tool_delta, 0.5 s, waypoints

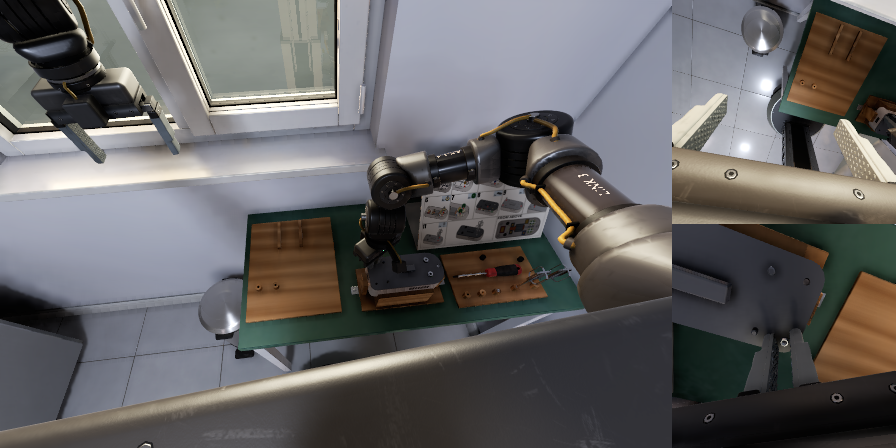R 98 671 322, 0 100 0, -78 0 -62, 14. L -334 320 358, 0 100 0, 98 0 18, 110. Base. Camera 801, 0 84 55, 100 0 0

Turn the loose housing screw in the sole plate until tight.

R500501499500500365500 L500500500 B500500500
